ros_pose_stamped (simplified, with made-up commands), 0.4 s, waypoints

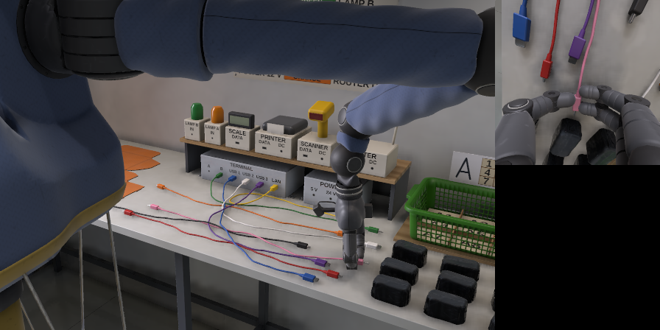R 522 -549 16, 4 -12 -99, 98 19 2, 4, tips 0 -15 158, 15 12 159, -15 13 160. Base. Camera -550 -763 662, 85 39 -35, 42 -91 0
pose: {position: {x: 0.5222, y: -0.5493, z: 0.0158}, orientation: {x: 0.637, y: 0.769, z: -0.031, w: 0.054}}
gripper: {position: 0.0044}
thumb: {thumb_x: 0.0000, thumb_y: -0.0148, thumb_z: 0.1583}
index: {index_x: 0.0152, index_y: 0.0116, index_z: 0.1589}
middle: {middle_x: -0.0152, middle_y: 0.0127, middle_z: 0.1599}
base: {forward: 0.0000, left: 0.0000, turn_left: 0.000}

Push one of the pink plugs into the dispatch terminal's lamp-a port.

pose: {position: {x: 0.5339, y: -0.5167, z: 0.0878}, orientation: {x: 0.637, y: 0.768, z: -0.031, w: 0.054}}
gripper: {position: 0.0000}
thumb: {thumb_x: 0.0000, thumb_y: -0.0021, thumb_z: 0.1507}
index: {index_x: 0.0152, index_y: 0.0024, index_z: 0.1544}
middle: {middle_x: -0.0152, middle_y: 0.0016, middle_z: 0.1544}
base: {forward: 0.0000, left: 0.0000, turn_left: 0.001}
